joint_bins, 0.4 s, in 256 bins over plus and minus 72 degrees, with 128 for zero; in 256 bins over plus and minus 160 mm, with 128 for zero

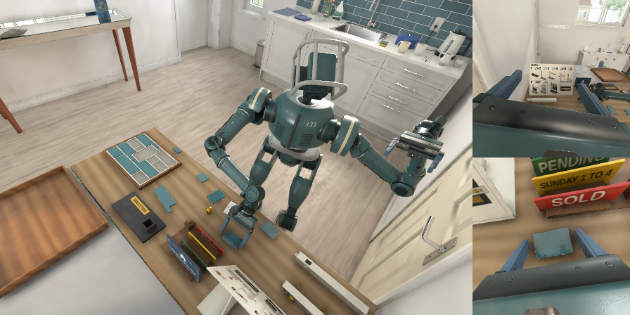R joints 73 15 -82 81 -142 82 78, 609 -48 23, 58 -11 -81, -18 -98 0, 89. L joints 20 66 59 129 -85 84 5, 323 380 455, 95 -32 -7, -32 -93 -18, 110. Torso joints 265. Base. Camera 1057 99 936, -66 -26 -70, -45 89 9

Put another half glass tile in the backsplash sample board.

128 128 128 128 128 127 128 207 128 128 128 128 128 128 128 255 128 128 128 128
